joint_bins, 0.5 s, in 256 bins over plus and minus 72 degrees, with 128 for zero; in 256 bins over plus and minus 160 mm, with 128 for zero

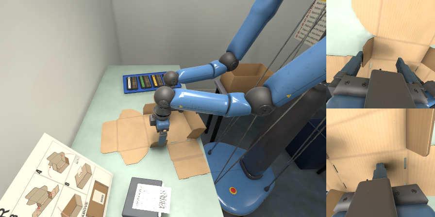R joints -13 16 73 9 -82 5, 538 -71 16, 8 19 -98, 13 -98 -17, 0. L joints -12 26 68 6 -89 20, 595 81 72, 8 -12 -99, 12 -98 13, 94. Torso joints 741. Base. Camera 639 563 635, -9 -75 -65, -99 11 2

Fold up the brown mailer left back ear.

128 128 128 128 128 128 0 126 133 112 149 144 127 255 128 128 128 128
